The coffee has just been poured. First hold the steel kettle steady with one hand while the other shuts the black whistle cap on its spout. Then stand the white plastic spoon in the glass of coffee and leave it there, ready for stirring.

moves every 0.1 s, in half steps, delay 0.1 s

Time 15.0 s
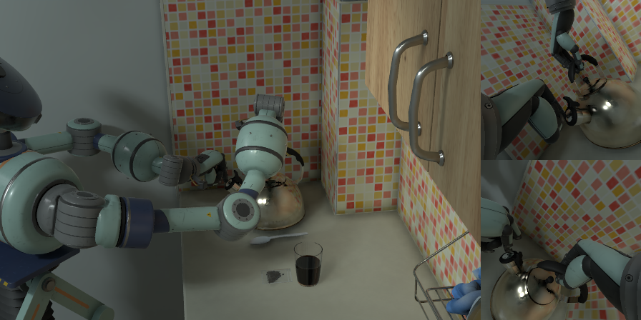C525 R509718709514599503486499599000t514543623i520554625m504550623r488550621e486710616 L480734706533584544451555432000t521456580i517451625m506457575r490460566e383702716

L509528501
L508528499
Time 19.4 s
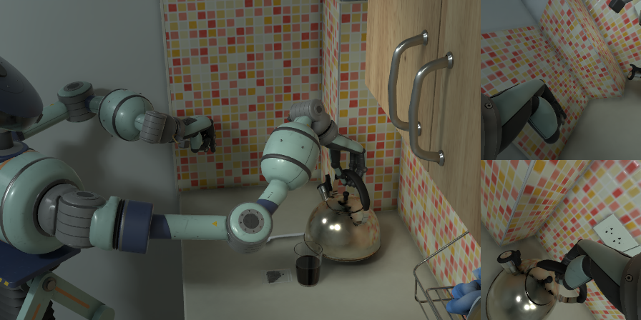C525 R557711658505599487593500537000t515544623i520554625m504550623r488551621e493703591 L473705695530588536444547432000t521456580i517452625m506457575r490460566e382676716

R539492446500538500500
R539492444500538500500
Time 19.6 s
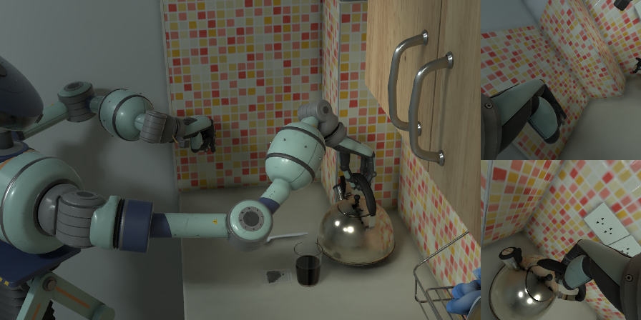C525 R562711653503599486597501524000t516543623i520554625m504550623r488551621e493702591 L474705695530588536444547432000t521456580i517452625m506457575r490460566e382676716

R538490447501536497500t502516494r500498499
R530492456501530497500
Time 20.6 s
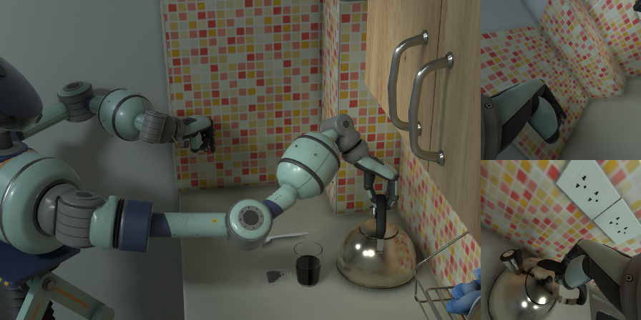C525 R572718640499599486600500493000t516543623i520554625m504549623r488550621e493702592 L473705695530588536444547432000t521456580i517452625m506457575r490460566e382676716

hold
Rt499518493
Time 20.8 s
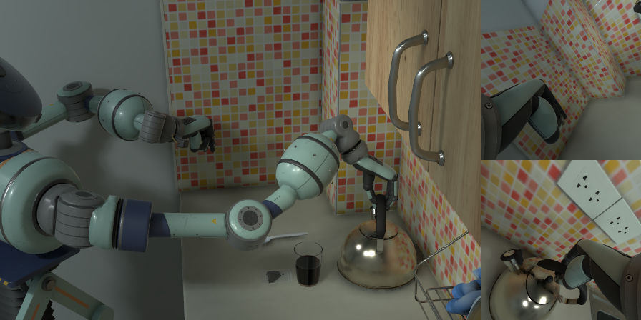C525 R572718640499599486600500493000t516543623i520554625m504549623r488550621e493702592 L473705695530588536444547432000t521456580i517452625m506457575r490460566e382676716

hold
R495510498t500514495i500489496
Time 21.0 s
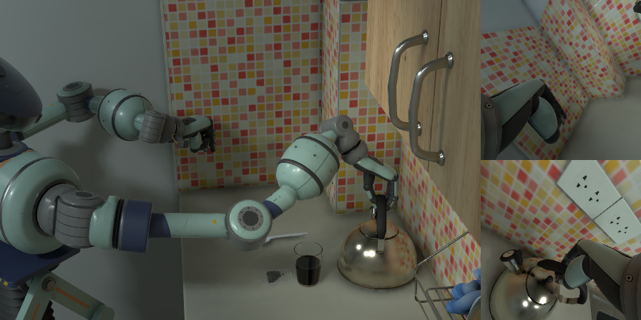C525 R572718640499599486600500493000t515543623i520554625m504549623r488550621e493702592 L473705695530588536444547432000t521456580i517452625m506457575r490460566e382676716

R497508497t500505499i500496499
R497504497t501499500i500501500m500501500r500501500
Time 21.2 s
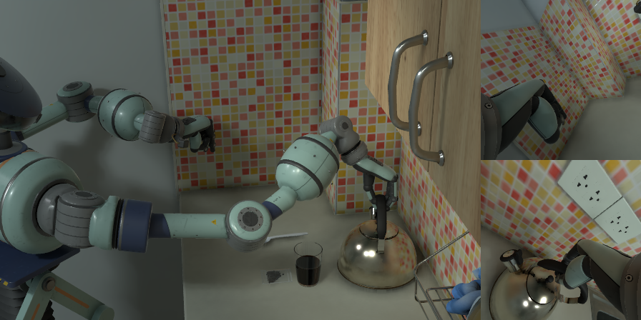C525 R572719640499599486600500493000t515544623i521553625m504549623r488549621e493703591 L473705695530588536444547432000t521456580i517452625m506457575r490460566e382676716

Rt501499500
R495498498t501499500i500501500m500501500r500502500
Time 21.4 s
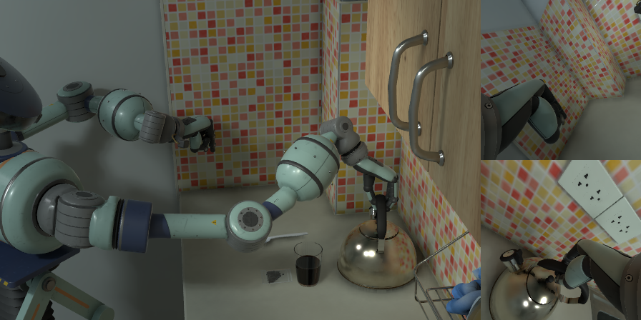C525 R572719640499599486600500493000t515542624i521555625m504550623r488550621e493703591 L473705695530588536444547432000t521456580i517452625m506457575r490460566e382676716

Ri500501500m500502500r500502500
Rt500497499i500503500m500503500r500503500
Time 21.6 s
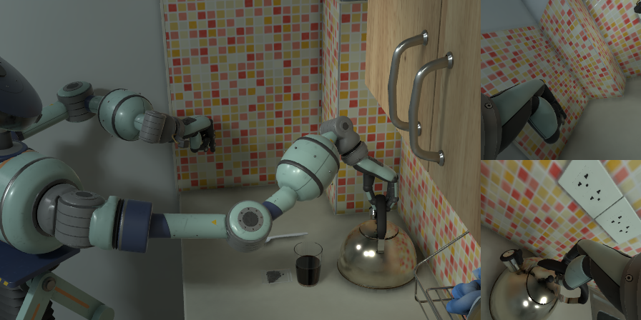C525 R572719640499599486600500493000t516541624i521555625m504550623r488551621e493703591 L473705695530588536444547432000t521456580i517452625m506457575r490460566e382676716

R497496497t500492500i500508500m500509501r500509501
Rt500488500i500510500m500512502r500513501
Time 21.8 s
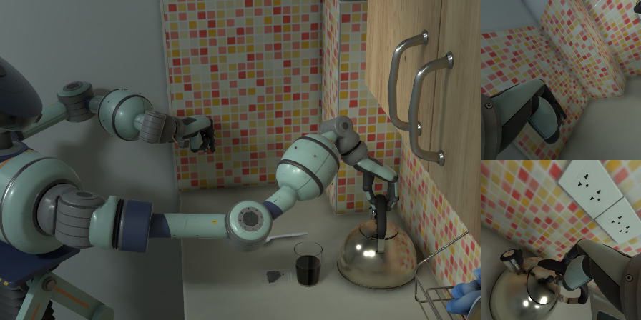C525 R572719640499599486600500493000t516539623i521557625m504553623r488553621e493703592 L473705695530588536444547432000t521456580i517452625m506457575r490460566e382676716

Rt500487501i500511501m500514502r500514501
R495498498t500488500i500511500m500513501r500512500
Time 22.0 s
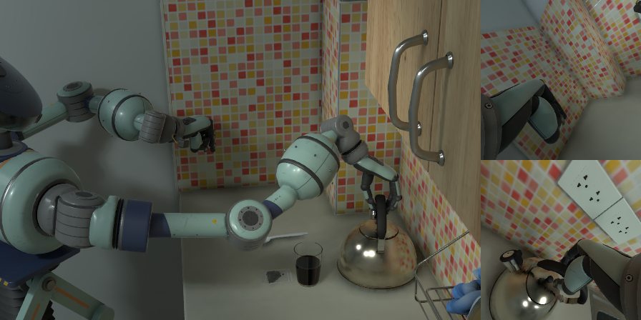C525 R573719640499599486600500493017t516531624i521564625m504561624r488562622e493702592 L473705695530588536444547432000t521456580i517452625m506457575r490460566e382676716

R495496498t500488500i500511500m500512500r500512500
Ri500507500m500508500
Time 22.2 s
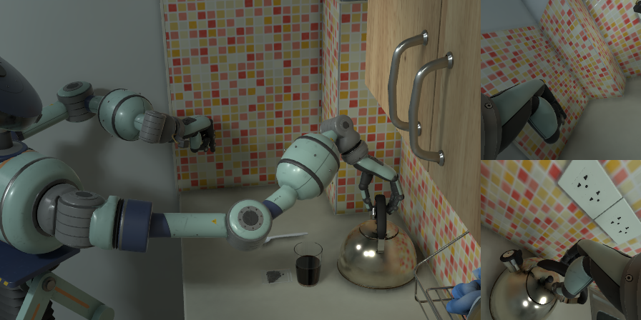C525 R572718640499599486600500493032t515524624i521571625m504570625r488570622e493702592 L473705695530588536444547432000t521456580i517452625m506457575r490460566e382676716

R496496495
R496494495
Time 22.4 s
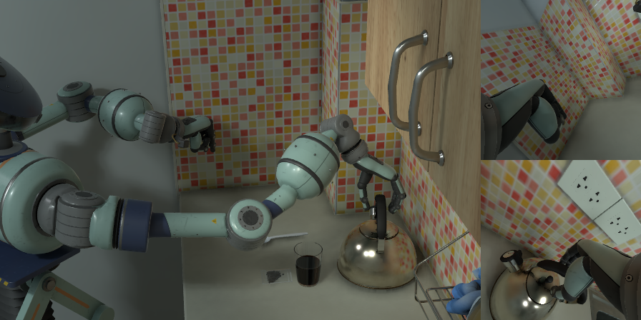C525 R572718640499599486600500493043t515518624i521576625m504575625r488576622e493702592 L473705695530588536444547432000t521456580i517452625m506457575r490460566e382676716

R497480497
R495464498
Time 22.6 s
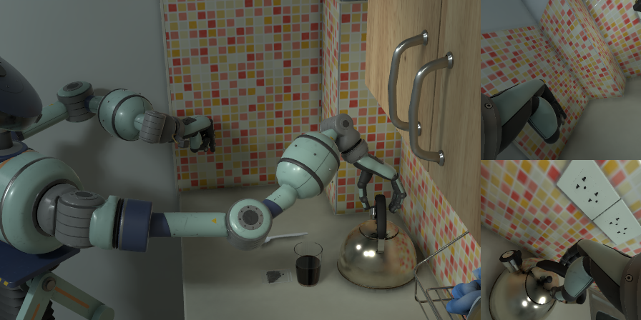C525 R572718640499599486600500493044t515518624i521576626m504576625r488576622e493702592 L473705695530588536444547432000t521456580i517452625m506457575r490460566e382676716

R495450498
R495444498
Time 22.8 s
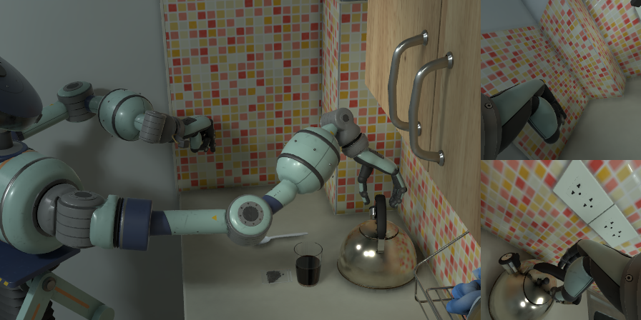C525 R572713640499599486600500493044t515517624i521576626m504576625r488576622e493700593 L473705695530588536444547432000t521456580i517452625m506457575r490460566e382676716

R495452498
R494468496
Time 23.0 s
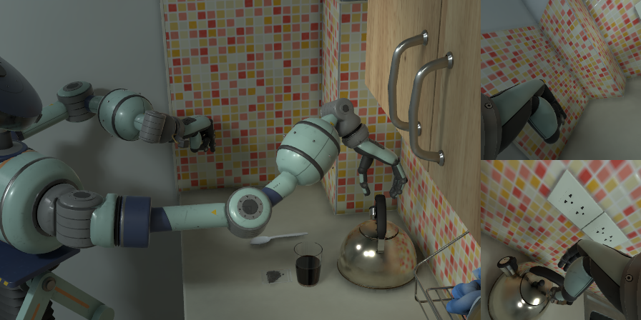C525 R572707640499599486600500493044t515517624i521576626m504576625r488576622e493696595 L473705695530588536444547432000t521456580i517452625m506457575r490460566e382676716

R494484496
hold
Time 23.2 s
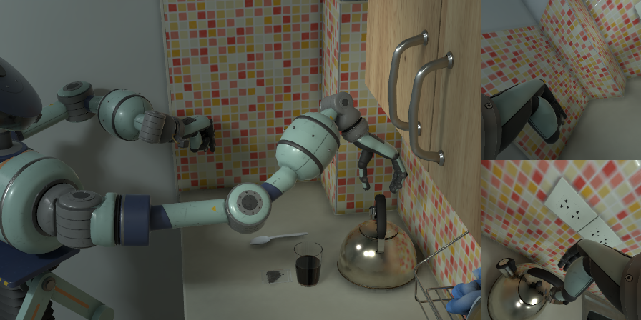C525 R572704640499599486600500493044t515517624i521576626m504576625r488576622e493694596 L473705695530588536444547432000t521456580i517452625m506457575r490460566e382676716

R497500497
hold
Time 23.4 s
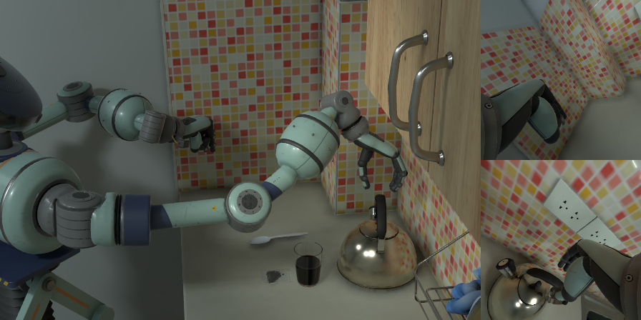C525 R572704640499599486600500493044t515517624i521576626m504576625r488576622e493694596 L473705695530588536444547432000t521456580i517452625m506457575r490460566e382676716

hold
Rt500497501i500504501m500496498r500499500
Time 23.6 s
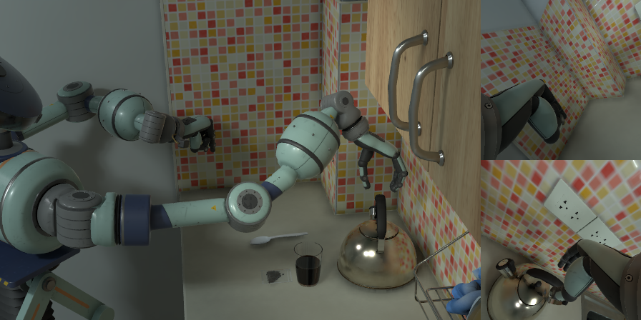C525 R572704640499599486600500493044t515517624i521576626m504576625r488576622e493694596 L473705695530588536444547432000t521456580i517452625m506457575r490460566e382676716

Rt499488502i498514502m501481487r500486494
Rt500478501i496523500m501473472r501470478
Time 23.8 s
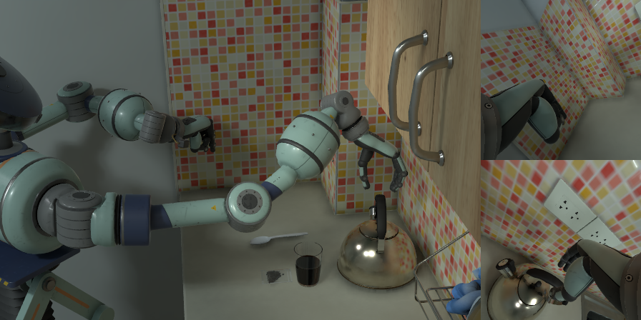C525 R572704640499599486600500493046t515515625i521579626m504572623r488575621e493694596 L473705695530588536444547432000t521456580i517452625m506457575r490460566e382676716

Rt500476498i495522497m502475459r502468458
Rt500483497i496513496m501488466r502482457
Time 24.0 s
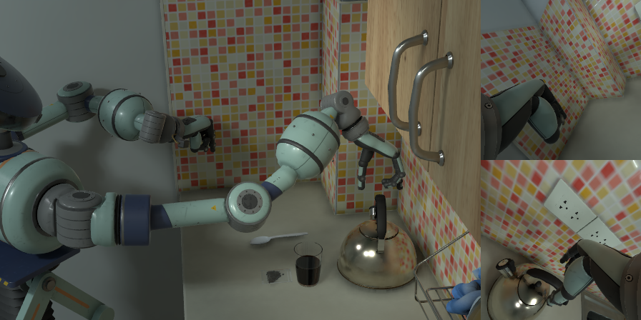C525 R572704640499599486600500493060t515500626i518597627m505551602r489551605e493694596 L473705695530588536444547432000t521456580i517452625m506457575r490460566e382676716

Ri498506498r501495471
Rt500497499m500500493
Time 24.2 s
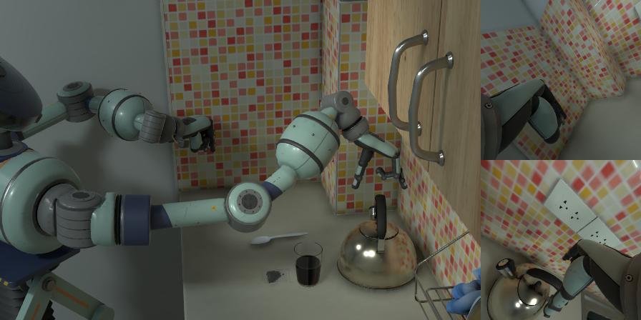C525 R572704640499599486600500493069t515489623i515603625m506544578r490540574e493694596 L473705695530588536444547432000t521456580i517452625m506457575r490460566e382676716

Rr500500495
R493500498500498500500t500501501i500498501r500500498
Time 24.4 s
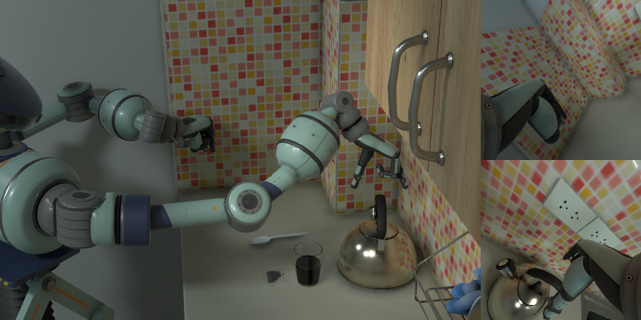C525 R572704640499599486600500493072t515488623i515605624m506544575r490540568e493694596 L473705695530588536444547432000t521456580i517452625m506457575r490460566e382676716

R484502508500486500500t500505502i500493502
R475504518500472500500t500508501i500491501e498508501
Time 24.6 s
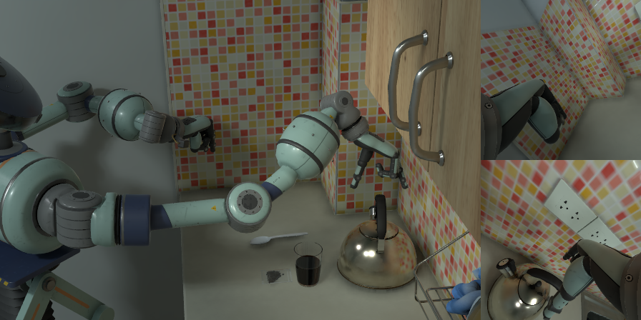C525 R572704641499599486600500495071t515488623i515603624m506544575r490540566e493694596 L473705695530588536444547432000t521456580i517452625m506457575r490460566e382676716

R465506526499460498500t500510501i500490500
R458508531499452498500t500511501i500490497
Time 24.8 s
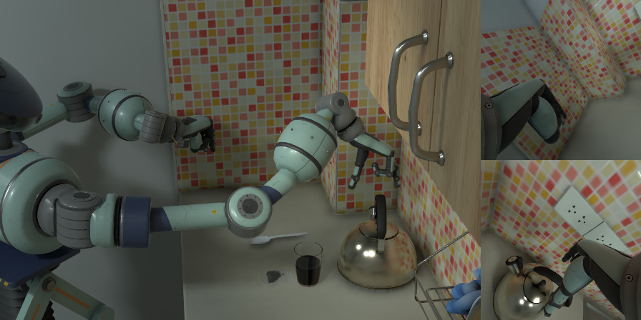C525 R569705643502599485600500507062t515493624i515596626m506544575r490540566e493695593 L473705695530588536444547432000t521456580i517452625m506457575r490460566e382677716

R454508537500448500500i500490492
R454510537500448500500i500491487
